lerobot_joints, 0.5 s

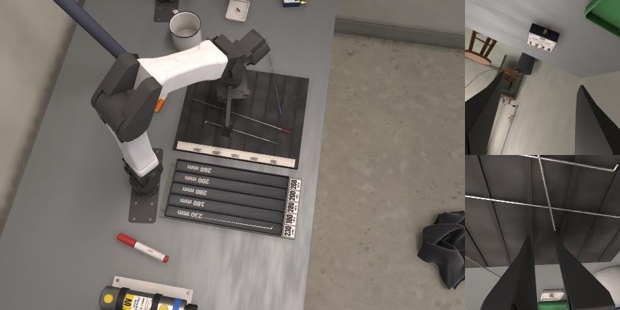R joints 44 4 116 48 75 -50, 271 -80 43, -3 33 -95, -100 -9 0, 24. L joints -3 -41 139 37 87 9, 301 296 123, 72 -2 -70, -12 98 -15, 75. Camera 303 -595 1032, -2 35 -94, 100 4 -1
{"right_j1.pos": 44.2, "right_j2.pos": 3.7, "right_j3.pos": 116.2, "right_j4.pos": 47.6, "right_j5.pos": 75.4, "right_j6.pos": -49.6, "right_grip.pos": 31, "left_j1.pos": -3.0, "left_j2.pos": -41.3, "left_j3.pos": 138.6, "left_j4.pos": 37.0, "left_j5.pos": 86.8, "left_j6.pos": 8.9, "left_grip.pos": 100}

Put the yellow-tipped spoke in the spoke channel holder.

{"right_j1.pos": 45.8, "right_j2.pos": 4.1, "right_j3.pos": 122.6, "right_j4.pos": 39.7, "right_j5.pos": 75.3, "right_j6.pos": -47.8, "right_grip.pos": 21, "left_j1.pos": -3.0, "left_j2.pos": -41.3, "left_j3.pos": 138.6, "left_j4.pos": 37.0, "left_j5.pos": 86.8, "left_j6.pos": 8.9, "left_grip.pos": 100}
